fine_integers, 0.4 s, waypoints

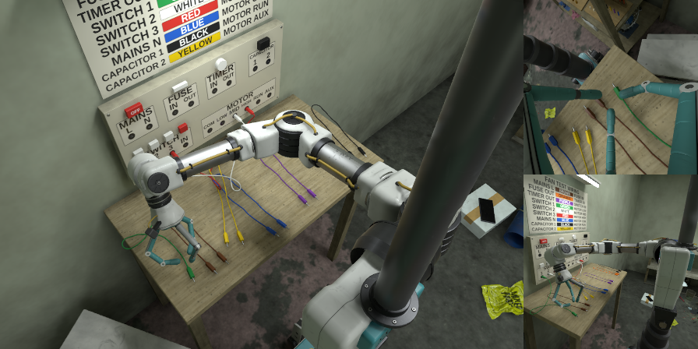R 430 141 52, -51 8 -86, 85 18 -49, 33, tips 0 -23 167, 20 11 167, -20 12 168. Base. Camera -17 295 1036, 44 -41 -80, -66 -75 1
43008,14109,5152,-17152,-20235,3867,3321,0,-2303,16710,2001,1125,16725,-1985,1169,16750,0,0,0

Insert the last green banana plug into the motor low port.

43466,14312,1388,-20400,-17575,4869,3374,0,-2300,16715,2027,1121,16762,-1987,1176,16743,-1,-7,1
